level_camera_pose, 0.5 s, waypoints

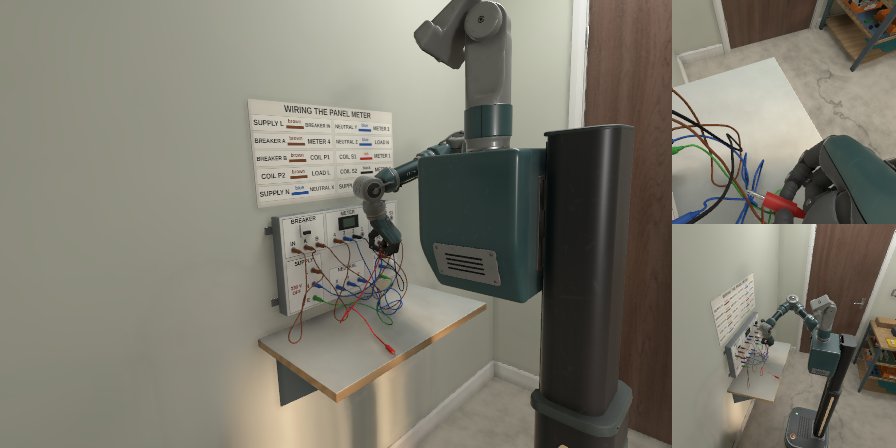R 119 257 1031, -34 86 39, 90 41 -14, 0, tips 16 35 106, 19 56 109, 7 46 62, -10 43 55, -22 42 50. Base. Camera 474, -1 15 99, 100 6 0
R530564508466586539590541486000t500500500i500500500m500500500r500500500l500500500 B500500500

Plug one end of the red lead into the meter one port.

R530560527451582528585539536000t505523484i505477482r500499499
